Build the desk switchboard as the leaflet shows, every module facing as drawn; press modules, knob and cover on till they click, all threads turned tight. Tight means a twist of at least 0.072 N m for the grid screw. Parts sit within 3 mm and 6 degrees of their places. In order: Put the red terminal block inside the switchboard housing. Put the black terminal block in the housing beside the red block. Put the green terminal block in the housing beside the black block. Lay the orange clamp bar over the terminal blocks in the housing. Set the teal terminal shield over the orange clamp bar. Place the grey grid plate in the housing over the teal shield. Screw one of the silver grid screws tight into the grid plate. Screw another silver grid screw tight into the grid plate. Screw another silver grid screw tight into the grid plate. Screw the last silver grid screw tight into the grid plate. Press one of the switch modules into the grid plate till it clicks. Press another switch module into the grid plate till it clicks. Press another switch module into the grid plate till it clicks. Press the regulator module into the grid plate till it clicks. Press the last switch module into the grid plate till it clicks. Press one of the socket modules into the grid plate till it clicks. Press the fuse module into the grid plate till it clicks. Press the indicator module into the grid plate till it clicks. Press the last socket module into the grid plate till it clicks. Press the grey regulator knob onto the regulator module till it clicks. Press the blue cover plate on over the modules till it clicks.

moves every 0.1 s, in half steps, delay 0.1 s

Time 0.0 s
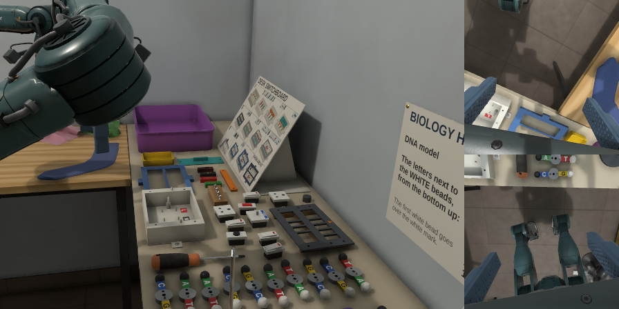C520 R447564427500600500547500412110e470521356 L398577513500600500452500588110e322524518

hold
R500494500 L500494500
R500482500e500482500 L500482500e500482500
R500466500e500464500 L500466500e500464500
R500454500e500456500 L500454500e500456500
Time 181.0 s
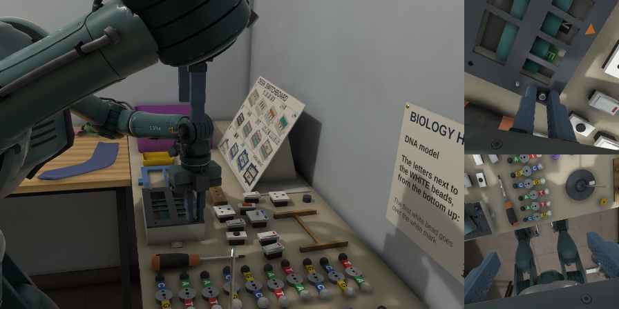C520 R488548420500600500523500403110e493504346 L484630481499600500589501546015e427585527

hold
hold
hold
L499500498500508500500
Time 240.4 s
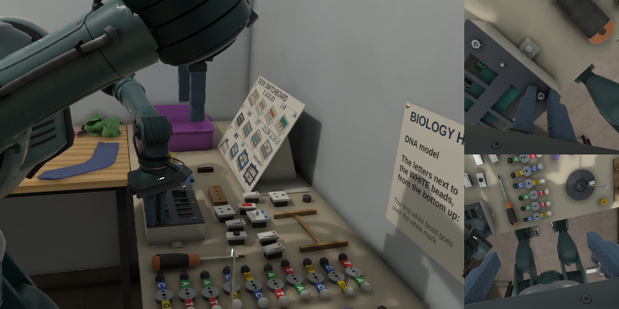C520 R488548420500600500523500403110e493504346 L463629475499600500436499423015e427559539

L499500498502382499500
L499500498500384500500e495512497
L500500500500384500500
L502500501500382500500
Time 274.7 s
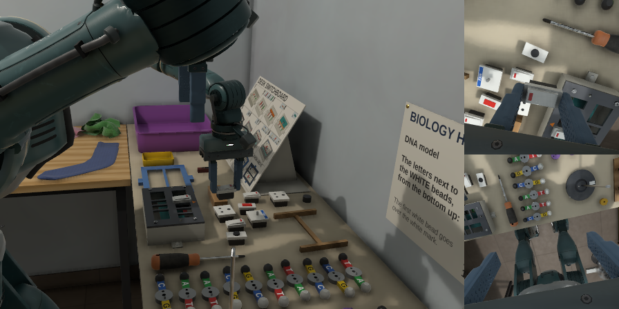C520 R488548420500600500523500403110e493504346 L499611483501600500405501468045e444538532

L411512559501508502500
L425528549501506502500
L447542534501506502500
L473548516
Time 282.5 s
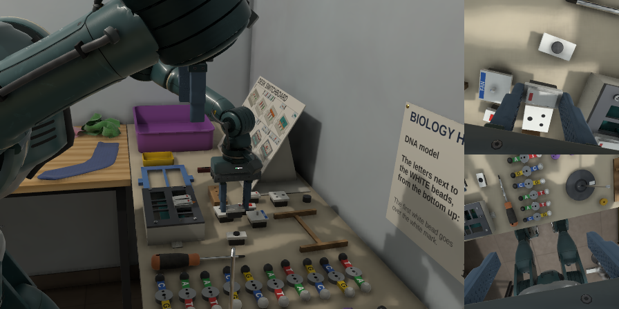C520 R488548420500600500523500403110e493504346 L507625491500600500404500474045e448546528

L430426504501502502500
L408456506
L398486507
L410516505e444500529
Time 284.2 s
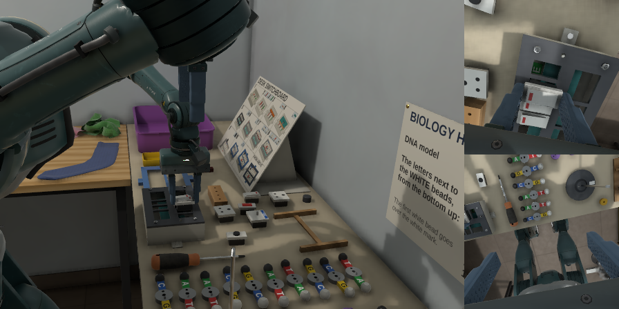C520 R488548420500600500523500403110e493504346 L478624491499600501404500474045e428543541

L500516500
hold
L499506498
hold
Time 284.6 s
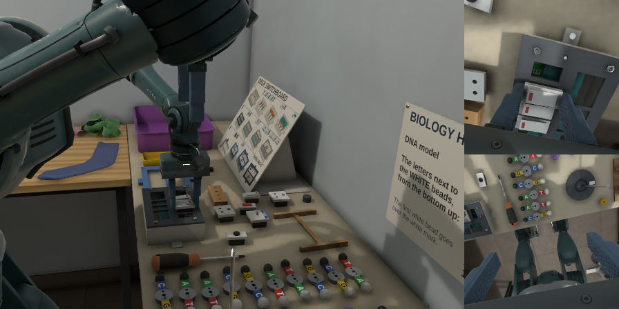C520 R488548420500600500523500403110e493504346 L478627492500600501403500474045e429544541

hold
L499508498
L499514498
L499516498
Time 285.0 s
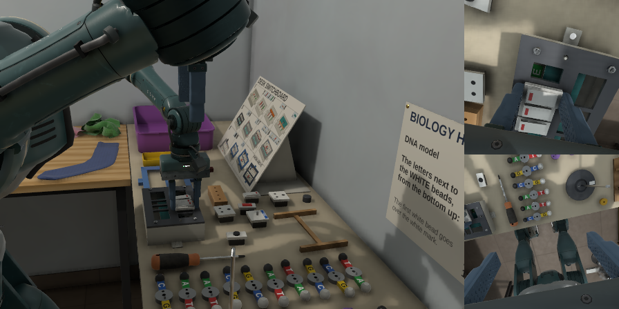C520 R488548420500600500523500403110e493504346 L478628492499600501403500474045e429544540

L499520498
L499524498
L499522498
L499522498
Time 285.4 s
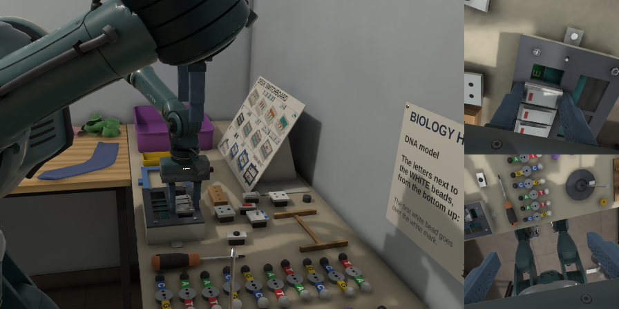C520 R487548420500600500523500403110e493504346 L478629492500600501403500474045e429545540

hold
hold
L499514498
L499508498
L499502498
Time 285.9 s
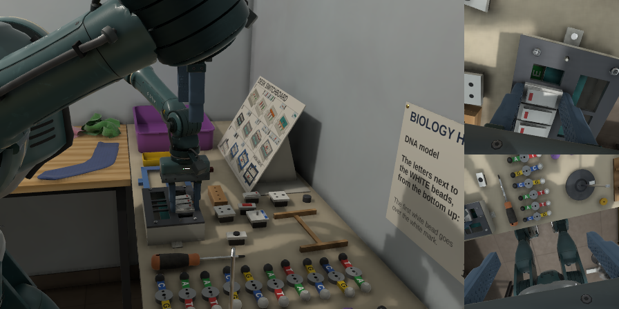C520 R488548420500600500523500403110e493504346 L478629492500600501403500474045e429545540

L499496498
hold
hold
hold
L501496498499500498510
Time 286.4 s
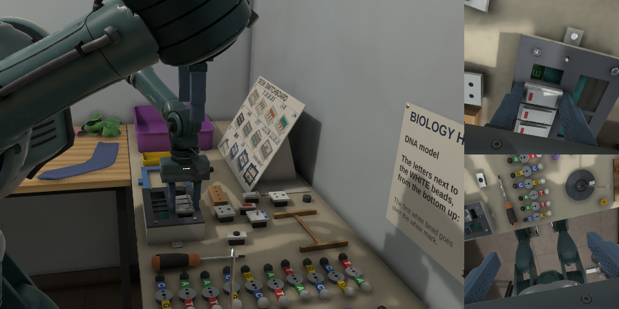C520 R488548420500600500523500403110e493504346 L478629492500600501403500474045e429545540

hold
hold
hold
L501486502
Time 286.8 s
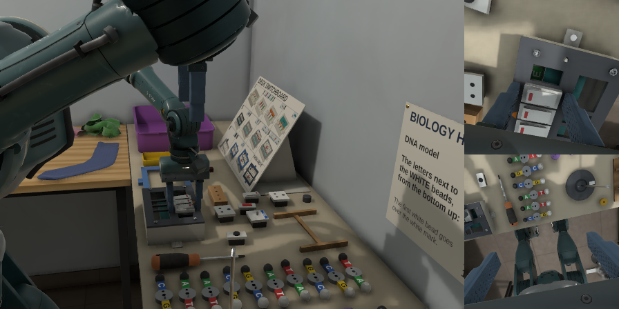C520 R488548420500600500523500403110e493504346 L478629491500600501403501474055e429545540

L501462502
L516440504e501468502
L545426510e513464494
L575438516501500502500
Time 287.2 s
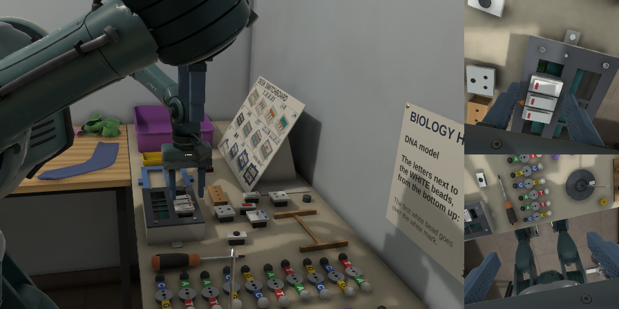C520 R488548420500600500523500403110e493504346 L481619492501600501404501474055e428541541

L599468519
L612492522
L615500523
L611508522499502498500
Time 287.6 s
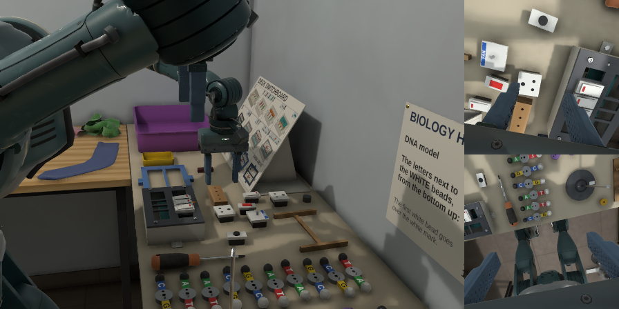C520 R488548420500600500523500403110e493504346 L503612497499600500404499474055e439539535

L601522519
L575540514
L540550509
L516542504
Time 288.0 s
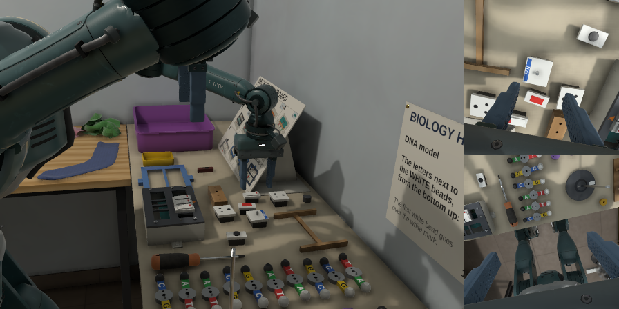C520 R488548420500600500523500403110e493504346 L521618501499600500403499474055e452543525

hold
L501506502
hold
hold
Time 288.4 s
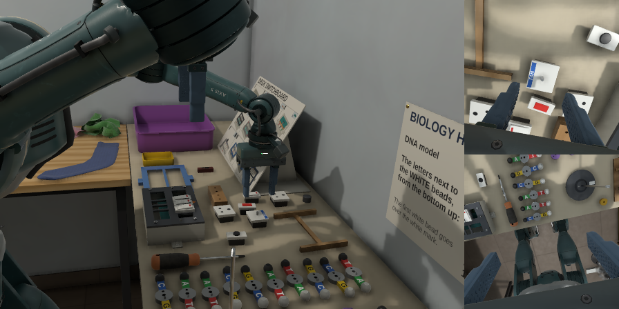C520 R488548420500600500523500403110e493504346 L522622501500600500403500474055e454546523

L499522498e505504494
L499544498
L499552498
L499552498
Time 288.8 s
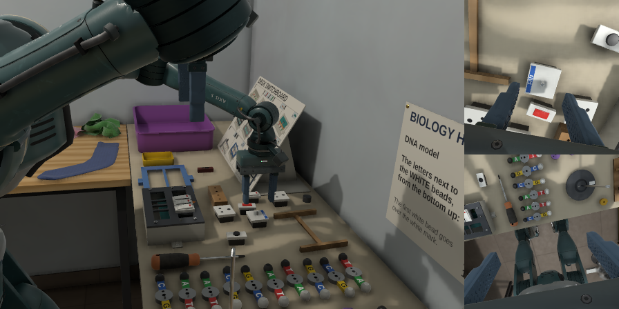C520 R488548420500600500523500403110e493504346 L522628501500600500403500474055e454547522

L500544500
L500536500
L500520500
hold
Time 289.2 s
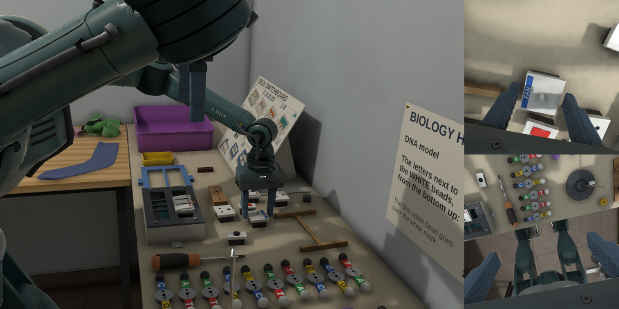C520 R488548420500600500523500403110e493504346 L522638501500600500403500475055e455553520

hold
hold
L500500500498500501478
hold
L500500500500500500500
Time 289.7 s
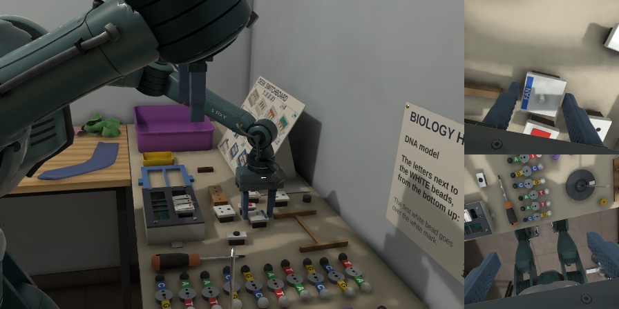C520 R488548420500600500523500403110e493504346 L522638501500600500403500474050e455553520

hold
L500496500
L498474501
L494446502
